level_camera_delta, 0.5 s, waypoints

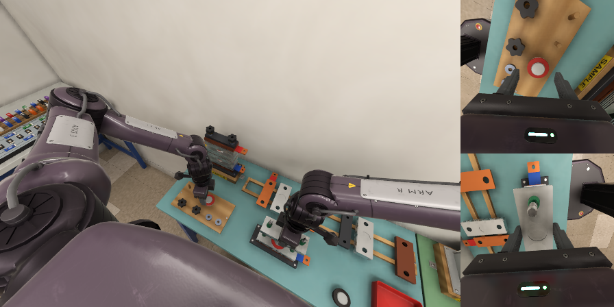R 182 612 158, 1 100 0, -49 0 -87, 56. L -106 693 340, 0 100 0, 15 0 99, 67. Base. Camera 780, 0 77 64, 100 0 0

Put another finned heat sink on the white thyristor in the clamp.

R501564499500500501512 L499500501 B500500500
